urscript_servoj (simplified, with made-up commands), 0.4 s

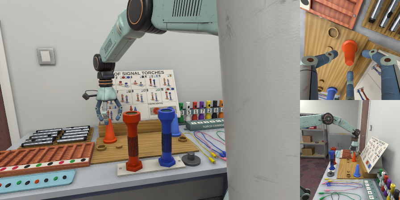R joints -11 63 46 -2 63 36, 652 129 114, 0 0 -100, 91 -42 0, 66, tips 0 -41 146, 36 20 147, -35 21 146. Torso joints 272. Base. Camera -134 303 351, 88 -43 -19, -45 -89 -3
servoj([-0.1877, 1.0967, 0.8075, -0.0284, 1.1021, 0.6369])
rq_move(137)
set_thumb([0.000, -0.041, 0.146])
set_index([0.036, 0.020, 0.147])
set_middle([-0.035, 0.021, 0.146])
set_torso([0.272])
set_base([0.000, 0.000, 0.0000])

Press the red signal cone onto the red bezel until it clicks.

servoj([-0.1857, 1.2040, 0.7600, -0.0291, 1.0399, 0.6369])
set_base([0.000, 0.000, 0.0003])
